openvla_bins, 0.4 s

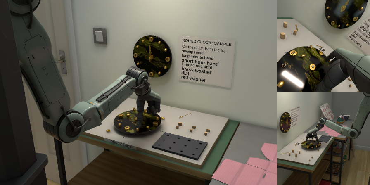R 35 116 1321, 1 94 35, 48 -31 82, 85, tips 20 -13 147, 20 129 146, 8 52 90, -13 48 80. Base. Camera 1517, -2 -93 -38

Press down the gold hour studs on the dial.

128 112 121 128 128 128 164 126 124 127 128 127 129 128 128 128 128 128 128 128 128 128
